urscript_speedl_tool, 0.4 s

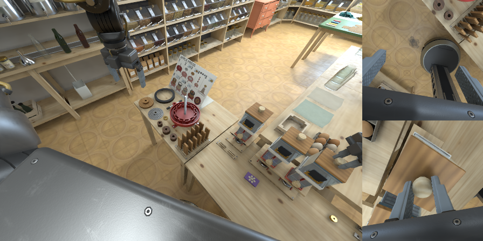R 602 493 179, 0 100 0, -16 0 -99, 28. L -204 323 442, 0 100 0, 95 0 -33, 110. Base. Camera 831, 0 80 60, 100 0 0

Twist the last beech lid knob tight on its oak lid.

speedl(in_tool([0.000, -0.002, 0.002, 0.00, 0.00, 1.98]), a=5) # right
rq_move(208) # right
speedl(in_tool([0.000, 0.000, 0.000, 0.00, 0.00, 0.00]), a=5) # left
rq_move(0) # left
set_base([0.000, 0.000, 0.000])
